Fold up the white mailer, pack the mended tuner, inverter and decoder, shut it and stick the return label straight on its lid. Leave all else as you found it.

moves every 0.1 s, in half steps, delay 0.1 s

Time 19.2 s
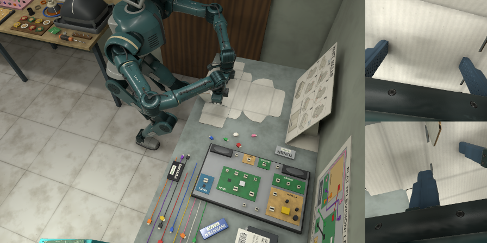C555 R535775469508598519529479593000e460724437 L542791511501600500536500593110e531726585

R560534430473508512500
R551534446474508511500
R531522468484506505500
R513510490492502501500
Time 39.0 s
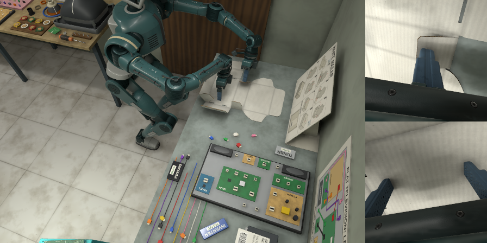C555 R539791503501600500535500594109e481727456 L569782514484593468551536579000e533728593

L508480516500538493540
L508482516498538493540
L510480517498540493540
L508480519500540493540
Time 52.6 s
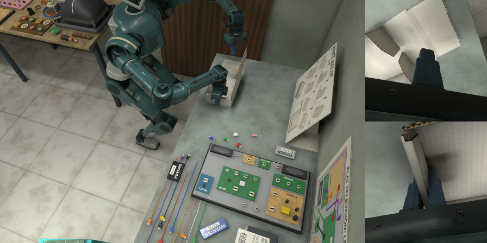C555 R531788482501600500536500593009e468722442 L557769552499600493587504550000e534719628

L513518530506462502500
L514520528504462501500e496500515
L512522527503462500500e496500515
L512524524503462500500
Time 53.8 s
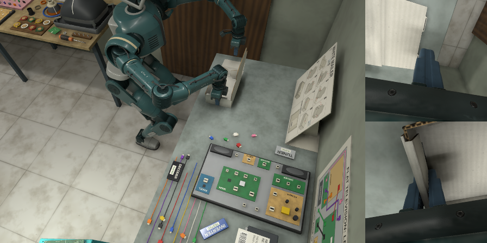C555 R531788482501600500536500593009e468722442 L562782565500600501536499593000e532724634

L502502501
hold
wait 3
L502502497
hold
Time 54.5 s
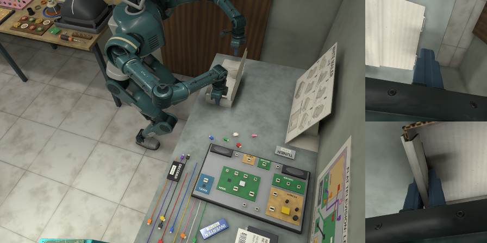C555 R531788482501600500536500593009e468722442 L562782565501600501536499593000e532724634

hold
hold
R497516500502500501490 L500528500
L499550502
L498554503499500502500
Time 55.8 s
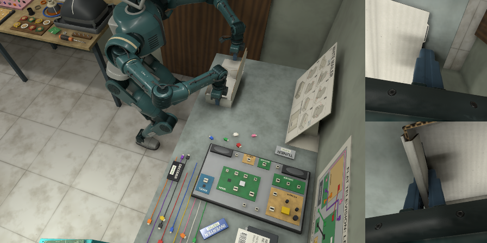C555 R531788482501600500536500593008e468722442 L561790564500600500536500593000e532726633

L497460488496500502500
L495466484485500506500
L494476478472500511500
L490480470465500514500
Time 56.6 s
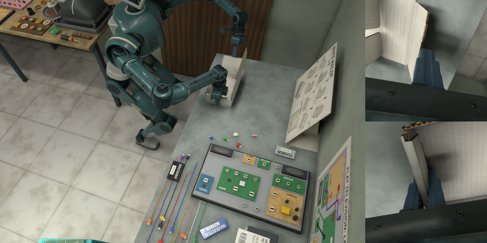C555 R531788482501600500536500593008e468722442 L558777555487593465533537587002e529728640

L507486520464500515540
L515514536463500512535
L514546531466500512492e471532538
L504554508476500509500
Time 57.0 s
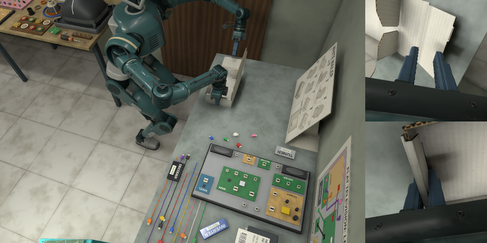C555 R531788482501600500536500593008e468722442 L559779559479581445529559575034e524734649

L494540481485500506500
L483512452
L479488439500500500500
L483466450511500496500
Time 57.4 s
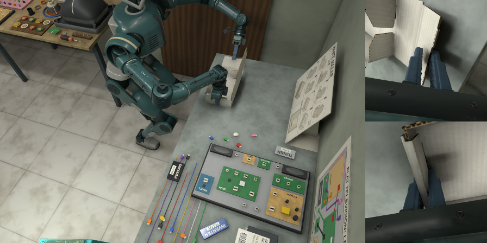C555 R531788482501600500536500593008e468722442 L557784554476574437527567569012e524737646

L490456467518500493500
L490448467524500491500
L486448459530500490500
R499516502499500502500 L481454448532500487500e534444435
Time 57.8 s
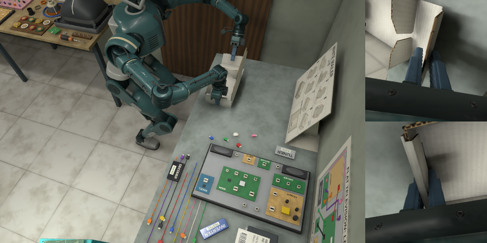C555 R531788482501600500536499593008e468723442 L555775546480584449530555578013e530730638

L481464443535500486500e532446421
L477476440535500486500
L481484448531500488513
L500474497510500497500
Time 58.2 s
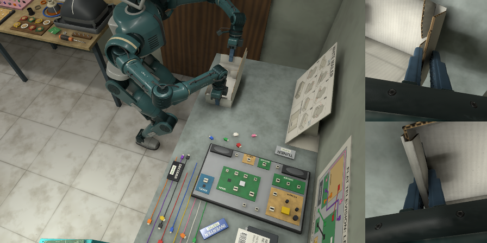C555 R531788482501600500536500593008e468723442 L550767535489595472534530589013e535720621

L520460553488500506500
L535468589477500508500
L537496593476500509500
L537526590476500509500e464530591
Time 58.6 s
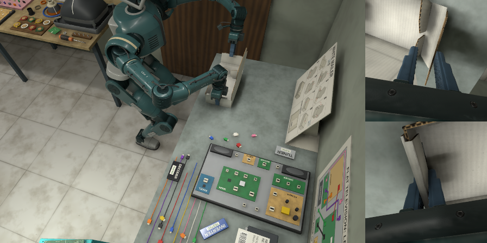C555 R531788482501600500536500593008e468723442 L554761546487593465534538586026e531722637

L533548585476500509500e462532577
R497516500 L529570572477500510500e463538562
L519584547477500510500e469544542
L502584504477500510500e485544514
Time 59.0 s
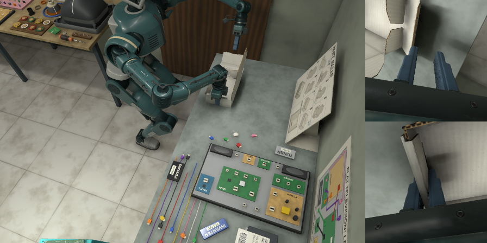C555 R531788482501600500536500593008e468722442 L561775563479582447529557577026e524730650

L486562462477500508526
L479516439482500507500
L479474439486500505500
L479468442489500504500
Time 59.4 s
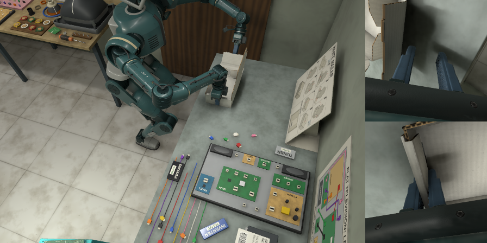C555 R531788482501600500536500593008e468723442 L558781555475574437526568569042e524735648

L481488443490500503500
L481506443
L479514444499500502500
L480504447504500501500
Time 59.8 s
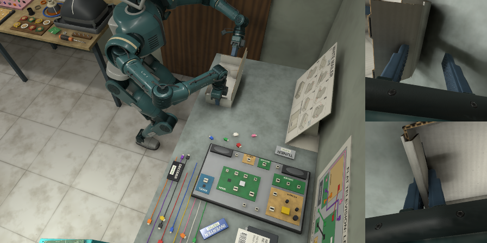C555 R531788482501600500536500593008e468723442 L553778542474569433525572564052e526738642

L480490450508500499500
L480486450511500496500
L482490451511500496500e520478460
L484494458514500495500
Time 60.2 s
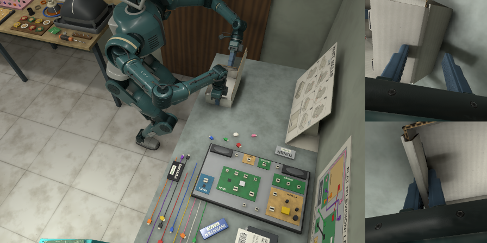C555 R531788482501600500536500593008e468723442 L549776533476573436526568568052e530735635

L488500463518500493500
L492506477523500492500
L497510488527500490500
L501516496531500488500
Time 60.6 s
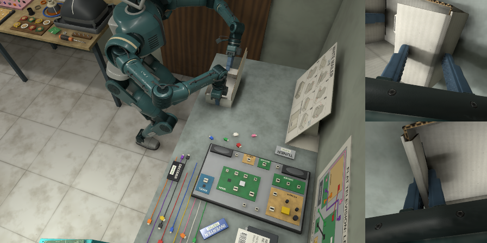C555 R531788482501600500536500593008e468722442 L547776527480582447529557577052e534730626

L501520498531500488500
L501522498531500488500
L501522498527500490500
L501514498516500495500
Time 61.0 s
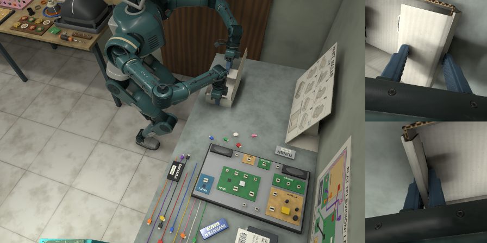C555 R531788482501600500536500593008e468722442 L547780526488594469534534588052e536725617

L502508501
L502504501501500498497
hold
hold
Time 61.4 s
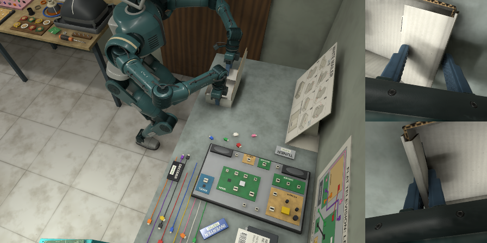C555 R531788482501600500536500593008e468722442 L547780526489595471534531589050e536725616

hold
hold
L502514501512500497490
L504526505526500492490
L501528506534502488490
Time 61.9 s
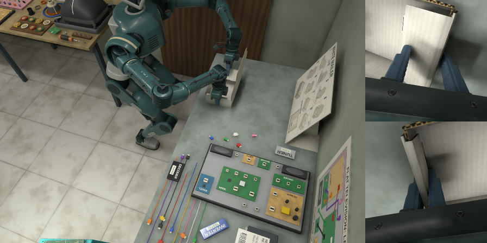C555 R531788482501600500536500593008e468723442 L547781527491597477534525591040e536724612

L503524510535500486489e501478443
L504510511535500486500e498474446
L502504507534500488497e496476439
L506502509534500488500
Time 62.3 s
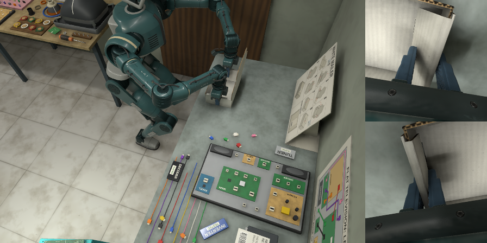C555 R531788482501600500536500593008e468722442 L548784529501600502536498593027e536719600

L506502509531500488490
L506500509519500492490
L504500511508500496490
L504504508506500499490
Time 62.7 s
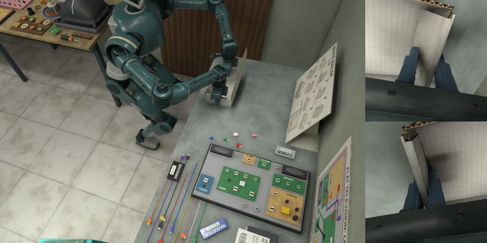C555 R531788482501600500537499593008e468722442 L549784531507598517535482592021e535717595

L502504504506500499490
L500504500504500498493
L500504500503500500493
L500504500504500498493
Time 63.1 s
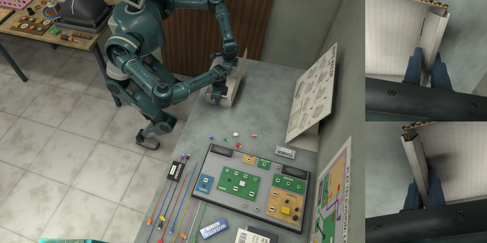C555 R531788482501600500537500593008e468722442 L549784532507598518535481592014e535717596

hold
hold
L500506500507500498507
L500506500504500498500
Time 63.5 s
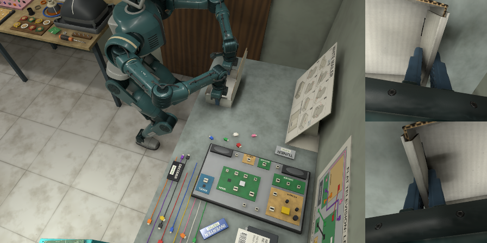C555 R531788482501600500537500593008e468722442 L549784532506598517535482592013e535717596

L500506500496500502500
L501506498484500505500
L501508498476500509500
L501510498476500509507
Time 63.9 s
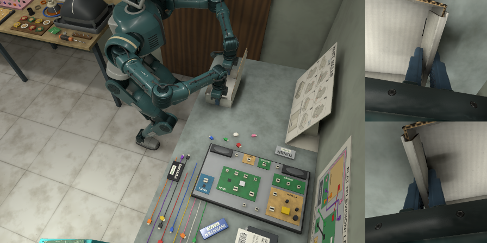C555 R531788482501600500537500593008e468722442 L549784531503600506536493593011e536719601

L500516500485500506507
L502524501496500502507
L502534501
L502542501
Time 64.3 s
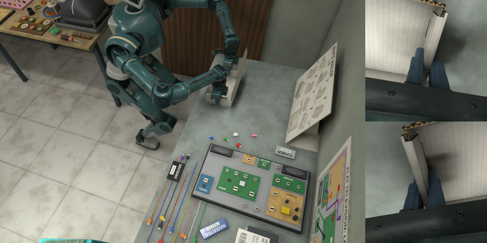C555 R531788482501600500537500593008e468722442 L549787531501600500536499593010e536721604

L500536503
hold
hold
R498512499500500503522 L499514502500500503521
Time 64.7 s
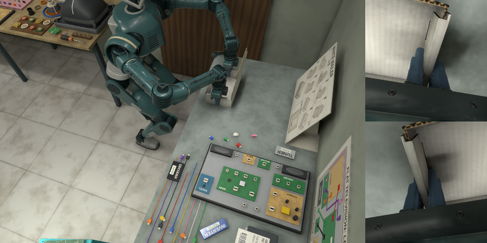C555 R531788482501600500537500593008e468722442 L549788531501600500536500593009e536722604

R500508497 L499508502
R504498495500500500500 L500498500
R501482498 L500480500
R501448498 L500448500e502468504
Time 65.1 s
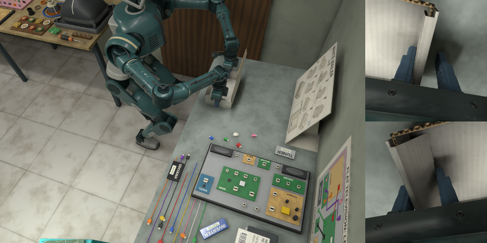C555 R531788482500600500536500593030e468722442 L549788531500600500536500593031e536722605

R501416498e498480496 L501418498e502452504
R500416503e498458499 L498418496e502470501
R501444508 L496444492e498472496
R510474520500500500497 L494476481
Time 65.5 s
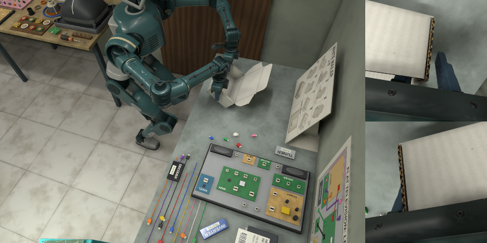C555 R531772482500600500536500593031e468715442 L548773530500600500536500593030e536714605

R514500528500500500496 L493498470
R513514520 L495516476
R508520519 L490526483
R507522520 L489532484
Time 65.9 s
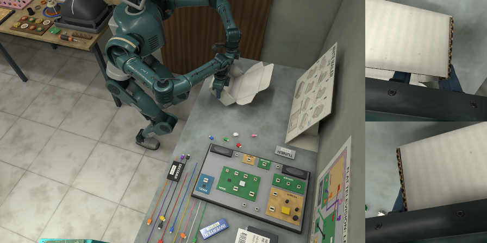C555 R532775483499600498537502593030e470716444 L549774528500600500535500594033e536715602

R507522520 L490534487
R507518520 L491534488
hold
hold
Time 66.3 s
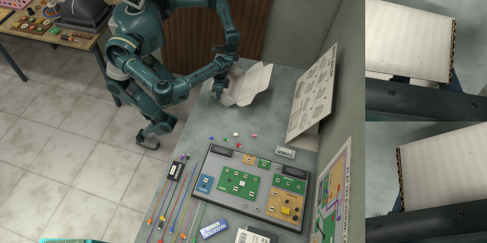C555 R533778484501600499537500593029e470718443 L549776528501600501535499594033e536716602

hold
R502508514 L491514488
R498512513 L489512492
R492518514e503498502 L484516495
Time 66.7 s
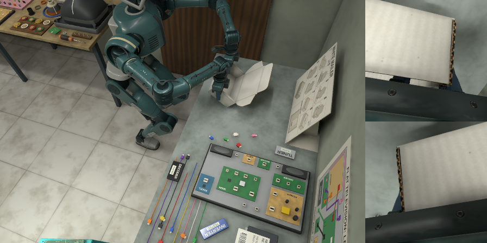C555 R532778484501600499537500593029e469718443 L548777528501600501535499594032e536716602

R485524514 L477522500
R484528515 L474528501
R484530515 L473528500
R485532514500500503503 L477528498
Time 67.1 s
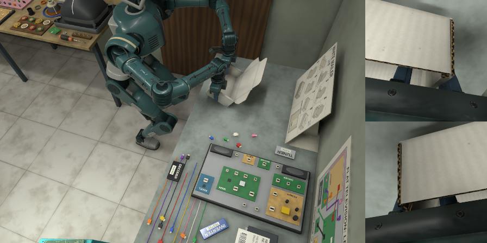C555 R529783485501600499537500593029e468719442 L544781530500600501535499594032e536718604

R485532514 L478530496
R487532510 L480528497
R487530510502498504497 L482524497
R490528510 L487522498
